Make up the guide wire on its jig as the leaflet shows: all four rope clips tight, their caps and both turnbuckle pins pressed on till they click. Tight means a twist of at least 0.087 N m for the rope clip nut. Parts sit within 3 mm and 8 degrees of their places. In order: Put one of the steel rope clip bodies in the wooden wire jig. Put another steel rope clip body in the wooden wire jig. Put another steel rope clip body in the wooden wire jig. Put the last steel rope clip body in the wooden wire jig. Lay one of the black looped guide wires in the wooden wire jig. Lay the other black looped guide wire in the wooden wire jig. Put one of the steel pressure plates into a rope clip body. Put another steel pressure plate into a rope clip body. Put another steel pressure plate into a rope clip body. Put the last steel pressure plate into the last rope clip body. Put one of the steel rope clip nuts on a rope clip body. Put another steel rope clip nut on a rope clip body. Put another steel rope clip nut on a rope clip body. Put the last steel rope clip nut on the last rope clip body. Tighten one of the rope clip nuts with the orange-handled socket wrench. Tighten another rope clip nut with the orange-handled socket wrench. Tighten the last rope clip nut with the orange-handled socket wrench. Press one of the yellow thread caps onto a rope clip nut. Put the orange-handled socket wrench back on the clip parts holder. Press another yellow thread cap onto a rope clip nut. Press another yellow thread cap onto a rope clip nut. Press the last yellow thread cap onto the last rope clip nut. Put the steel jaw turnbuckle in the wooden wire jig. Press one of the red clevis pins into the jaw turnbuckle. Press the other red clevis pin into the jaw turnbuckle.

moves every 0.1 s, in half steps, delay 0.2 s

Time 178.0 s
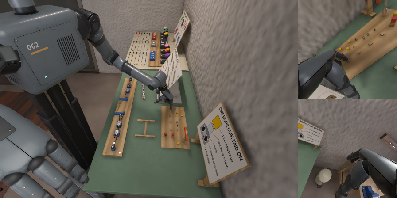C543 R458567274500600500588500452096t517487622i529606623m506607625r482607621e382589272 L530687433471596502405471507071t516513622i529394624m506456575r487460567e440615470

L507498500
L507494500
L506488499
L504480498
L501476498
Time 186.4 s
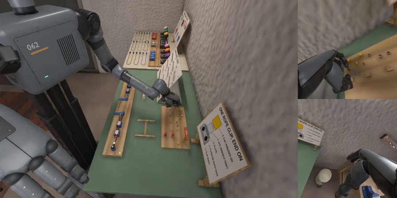C543 R458566274500600500588500452096t517487622i529606623m506607625r482607621e382589272 L545688428500600500402500479009t518472608i526436609m506456575r487460566e439621457

L502522494
L501522498
L500520500
L500518500
L500514500
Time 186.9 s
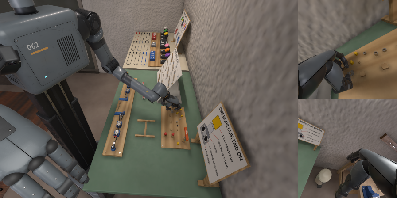C543 R458566274500600500588500452096t517487622i529606623m506607625r482607621e382589272 L545694426500600500402500482009t518472608i526436609m506456575r487460566e441622455

L500510500
hold
hold
Lt500497500i500502500
Lt500495500i500505500
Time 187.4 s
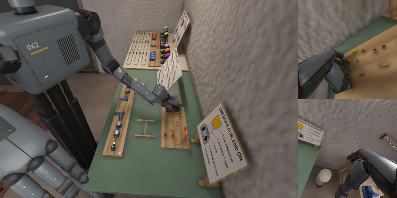C543 R458566274500600500588500452096t517487622i529606623m506607625r482607621e382589272 L545698426500600500402500482009t518471607i526436609m506456575r487460566e441622454

hold
Li500505500
Li500505500
Lt500502499i500501499m500500499
Lt500499498i500503498m500500497r500500498
Li500502498r500500497
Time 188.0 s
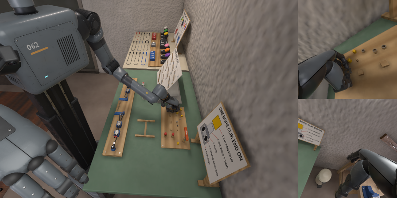C543 R458566274500600500588500452096t517487622i529606623m506607625r482607621e382589272 L545697426500600500402500482003t517468608i525441609m506456575r487460566e441622454

Lt501496499i500503499m500500497
Lm500500497r500500497
Lm500500497r500500497
Li500504499m500500497
Lm500500497r500500497
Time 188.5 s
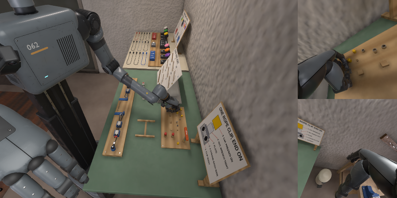C543 R458566274500600500588500452096t517487622i529606623m506607625r482607621e382589272 L545698426500600500402500482003t518468607i525441609m506456570r487460562e441622454

L500498500
L497488501m500500497r500499498
L492476502
L471474504
L444478508r500499499e449496528
